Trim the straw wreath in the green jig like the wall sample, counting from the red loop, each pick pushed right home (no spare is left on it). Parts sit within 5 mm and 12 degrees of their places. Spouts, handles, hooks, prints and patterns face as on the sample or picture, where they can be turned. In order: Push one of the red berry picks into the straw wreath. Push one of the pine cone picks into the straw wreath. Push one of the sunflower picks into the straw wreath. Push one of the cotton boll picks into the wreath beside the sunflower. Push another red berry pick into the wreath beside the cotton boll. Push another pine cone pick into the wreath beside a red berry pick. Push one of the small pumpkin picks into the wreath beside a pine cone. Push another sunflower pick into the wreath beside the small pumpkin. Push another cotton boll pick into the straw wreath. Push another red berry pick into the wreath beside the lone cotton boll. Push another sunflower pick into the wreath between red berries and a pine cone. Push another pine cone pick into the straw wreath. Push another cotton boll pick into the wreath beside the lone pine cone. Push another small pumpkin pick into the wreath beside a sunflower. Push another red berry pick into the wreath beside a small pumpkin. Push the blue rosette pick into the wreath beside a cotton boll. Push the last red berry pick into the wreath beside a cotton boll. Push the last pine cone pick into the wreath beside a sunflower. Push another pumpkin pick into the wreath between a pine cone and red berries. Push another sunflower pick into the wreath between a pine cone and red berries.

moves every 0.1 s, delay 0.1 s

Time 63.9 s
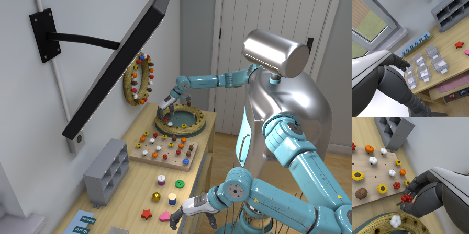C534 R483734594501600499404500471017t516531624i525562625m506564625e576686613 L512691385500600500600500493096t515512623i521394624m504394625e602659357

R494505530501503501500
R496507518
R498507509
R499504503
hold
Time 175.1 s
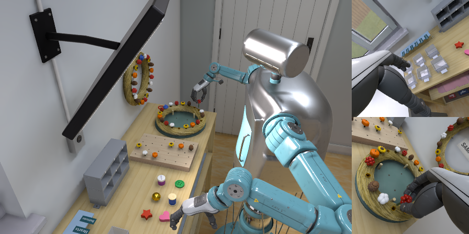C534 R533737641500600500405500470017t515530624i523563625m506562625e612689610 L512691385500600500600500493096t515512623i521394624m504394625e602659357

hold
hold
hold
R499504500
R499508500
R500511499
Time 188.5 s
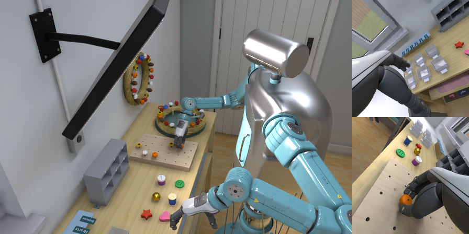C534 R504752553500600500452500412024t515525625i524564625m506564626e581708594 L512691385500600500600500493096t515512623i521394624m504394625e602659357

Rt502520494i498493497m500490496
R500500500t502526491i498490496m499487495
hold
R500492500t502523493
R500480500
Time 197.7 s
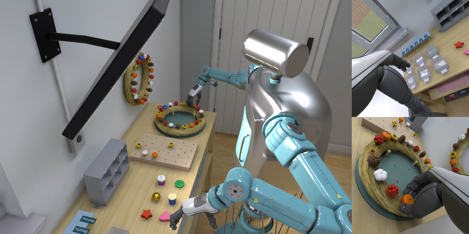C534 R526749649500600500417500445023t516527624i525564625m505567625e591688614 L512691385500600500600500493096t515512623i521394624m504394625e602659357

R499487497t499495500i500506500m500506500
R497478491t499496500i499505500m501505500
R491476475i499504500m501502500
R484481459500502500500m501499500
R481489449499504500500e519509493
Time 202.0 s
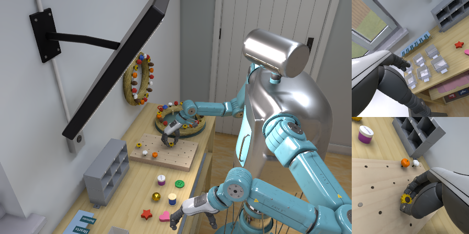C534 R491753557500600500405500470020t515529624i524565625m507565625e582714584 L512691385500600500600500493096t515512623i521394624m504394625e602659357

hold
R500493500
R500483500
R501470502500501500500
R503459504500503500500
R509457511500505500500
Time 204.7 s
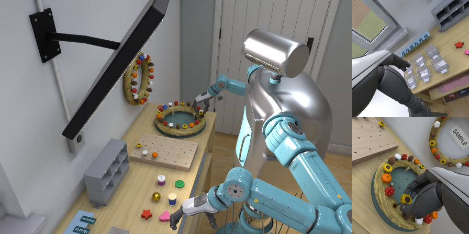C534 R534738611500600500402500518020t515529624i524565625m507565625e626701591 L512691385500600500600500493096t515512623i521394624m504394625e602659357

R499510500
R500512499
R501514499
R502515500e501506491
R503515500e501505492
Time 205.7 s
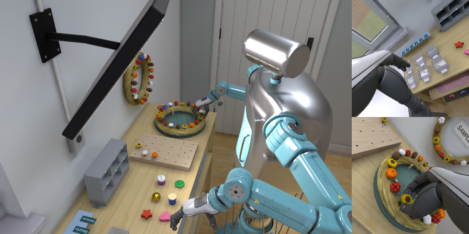C534 R534746610498600501402498518020t516529624i524564625m507564624e627704586 L512691385500600500600500493096t515512623i521394624m504394625e602659357

R503524500
R503523500
R503519499
R504517499
hold
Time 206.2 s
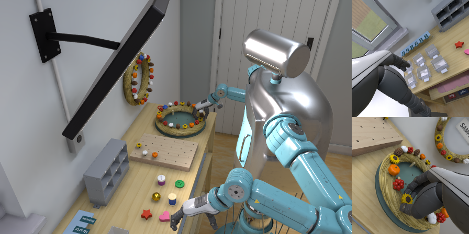C534 R534750611498600501402498518020t515529624i524564625m507564623e627704586 L512691385500600500600500493096t515512623i521394624m504394625e602659357

hold
R501509500t501517495i499492498m499493498
R499502500t500501500i500500501m500499500
R499501500t500499500i500501500m500501500
R499501500t500499500i500502500m501501500
R500500500t500499499i500502499m500502500
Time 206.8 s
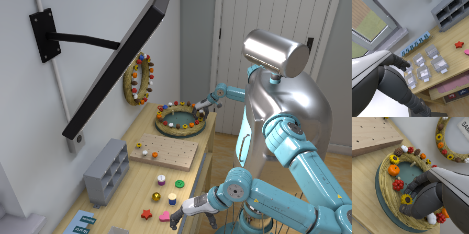C534 R534750611500600500402500518024t515526624i524565625m506565623e626704586 L512691385500600500600500493096t515512623i521394624m504394625e602659357

R500497500t500498500i500503500m500503500
R500491500t500491500i500509500m500510501
R500483500t500487500i500514500m500516501
R500471499t500486500i500515500m500516501
R501462498m500509501
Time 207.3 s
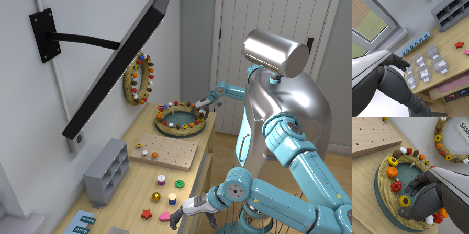C534 R534745610500600500402500518047t515516624i524577625m507578624e626703589 L512691385500600500600500493096t515512623i521394624m504394625e602659357

R503455497
R505452495
R506454494
R505459494
R504467495
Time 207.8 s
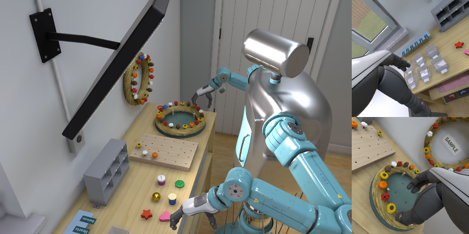C534 R536721608500600500402500518060t515509624i524584625m507584625e626697596 L512691385500600500600500493096t515512623i521394624m504394625e602659357

R504474496
R503483498
R501490499
R500495499
hold
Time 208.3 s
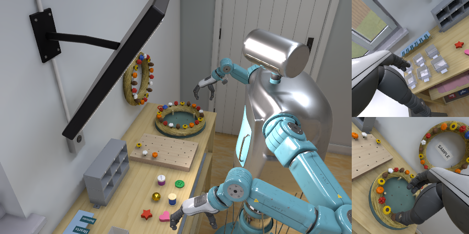C534 R537711607500600500402500518060t515509624i524584625m507584625e625695599 L512691385500600500600500493096t515512623i521394624m504394625e602659357

hold
hold
hold
hold
hold
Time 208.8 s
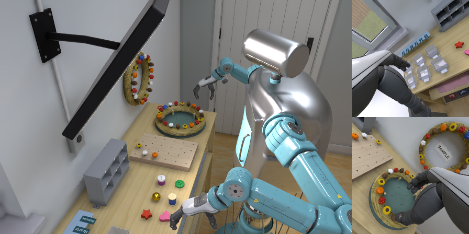C534 R537710607500600500402500518060t515509624i524584625m507584625e625695599 L512691385500600500600500493096t515512623i521394624m504394625e602659357

hold
hold
hold
hold
hold
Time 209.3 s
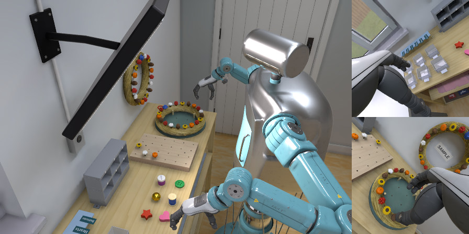C534 R537710607500600500402500518060t515509624i524584625m507584625e625695599 L512691385500600500600500493096t515512623i521394624m504394625e602659357

done
